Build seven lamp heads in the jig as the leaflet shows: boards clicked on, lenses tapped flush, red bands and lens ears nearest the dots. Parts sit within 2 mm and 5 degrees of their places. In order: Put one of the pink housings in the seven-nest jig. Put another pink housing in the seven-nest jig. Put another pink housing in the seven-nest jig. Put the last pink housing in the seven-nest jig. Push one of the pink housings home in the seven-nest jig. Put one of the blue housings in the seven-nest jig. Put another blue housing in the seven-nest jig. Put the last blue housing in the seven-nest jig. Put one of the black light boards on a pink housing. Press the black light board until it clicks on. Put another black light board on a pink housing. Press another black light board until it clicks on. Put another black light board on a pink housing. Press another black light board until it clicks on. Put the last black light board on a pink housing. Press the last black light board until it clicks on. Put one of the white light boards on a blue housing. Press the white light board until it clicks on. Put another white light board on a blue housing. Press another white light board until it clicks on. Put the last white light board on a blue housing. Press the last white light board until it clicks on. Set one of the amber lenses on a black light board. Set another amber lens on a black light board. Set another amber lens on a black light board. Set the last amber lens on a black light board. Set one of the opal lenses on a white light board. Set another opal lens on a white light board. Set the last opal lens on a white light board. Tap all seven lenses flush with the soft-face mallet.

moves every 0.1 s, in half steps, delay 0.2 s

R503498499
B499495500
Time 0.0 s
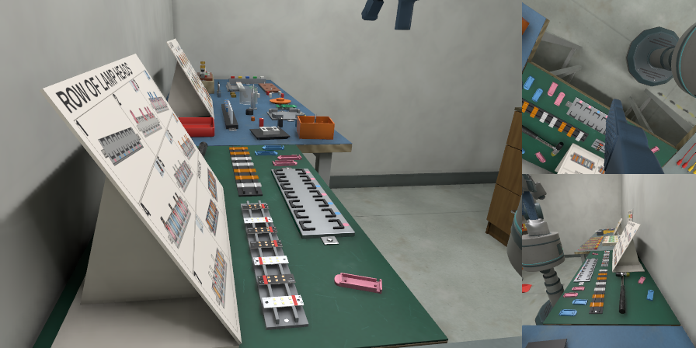C520 R569498452501600499541499409090e625383395

B496483500
B493468500
B490455500
B489447499
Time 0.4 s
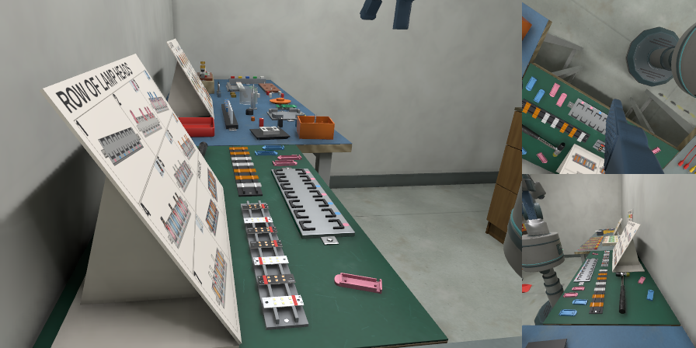C520 R568498456501600500541499409090e624383398

B489446499
B490451499
B492462500
B495478500
